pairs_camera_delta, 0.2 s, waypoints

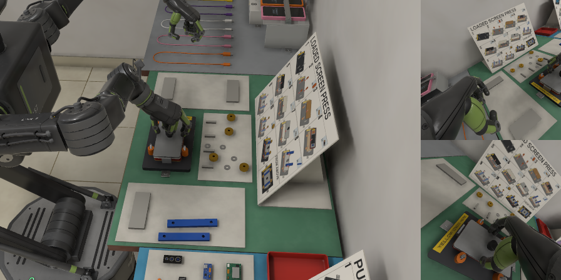R -117 -28 1248, 0 69 72, 100 5 -5, 58, tips 15 12 125, 24 83 125, 7 86 125, -10 42 56, -22 42 51. L -80 -312 1370, -9 88 47, -97 -18 16, 22, tips 16 -21 106, 17 -73 107, 6 -43 74, -10 -40 66, -21 -39 60. Base. Camera 934, 1 -69 -73

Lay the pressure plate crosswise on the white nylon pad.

R: position x=+0 y=+0 z=+0 rotation rx=+0.5 ry=+0.1 rz=-0.1 grip=-15 thumb thumb_x=+1 thumb_y=+15 thumb_z=-2 index index_x=+0 index_y=-5 index_z=+0 middle middle_x=+0 middle_y=-10 middle_z=-1 ring ring_x=+0 ring_y=+1 ring_z=-1 little little_x=+0 little_y=+0 little_z=+0 | L: position x=-1 y=+0 z=-1 rotation rx=+0.2 ry=+0.0 rz=+0.1 grip=+1 thumb thumb_x=+1 thumb_y=+1 thumb_z=+0 index index_x=+0 index_y=-1 index_z=+0 middle middle_x=+0 middle_y=+0 middle_z=+0 ring ring_x=+0 ring_y=+0 ring_z=+0 little little_x=+0 little_y=+0 little_z=+0 | base forward=+0 left=+0 turn_left=+0.0
